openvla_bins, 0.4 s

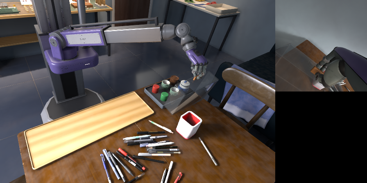R 302 -80 848, 2 86 51, 58 41 -71, 9, tips 15 35 122, 24 61 123, 7 58 123, -9 32 79, -18 32 71. Base. Camera 682, 10 -76 -64

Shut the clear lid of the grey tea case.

127 126 129 126 129 127 0 129 135 125 127 125 127 127 124 126 128 127 125 129 127 124 128 128 128
